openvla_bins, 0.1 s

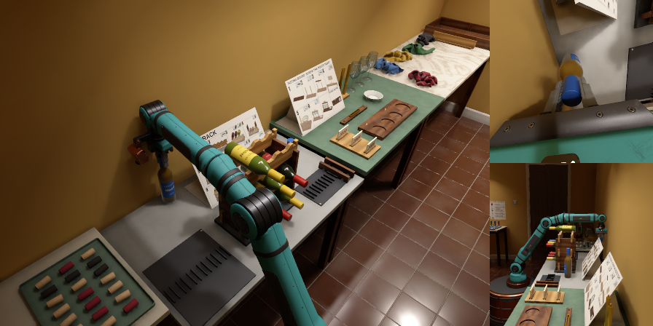R -327 -3 1376, -1 77 63, 71 45 -54, 29. Base. Camera 1085, 1 -77 -64

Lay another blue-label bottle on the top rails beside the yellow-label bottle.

131 122 119 126 133 132 0 128 128 128
